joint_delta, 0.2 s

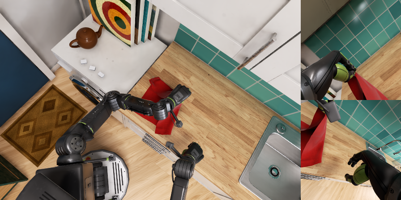R joints 101 0 -86 68 -106 69 -138, 560 132 1120, 0 -1 -100, 87 50 0, 31, tips 15 24 124, 23 70 126, 6 70 125, -10 40 66, -22 39 60. L joints 49 45 -24 105 4 -85 48, 606 415 1139, 46 33 -83, -70 -45 -56, 0, tips 15 -37 123, 23 -43 123, 6 -43 123, -10 -43 56, -22 -42 51. Torso joints 457. Camera 279 129 2083, 14 28 -95, 98 -14 10

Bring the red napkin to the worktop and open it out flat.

R500500500500501500499501t500500500i500501500m500501501r500500500l501500500 L539551424501536508564500t502486495i498505498m499504497r500500500l500500500 T499
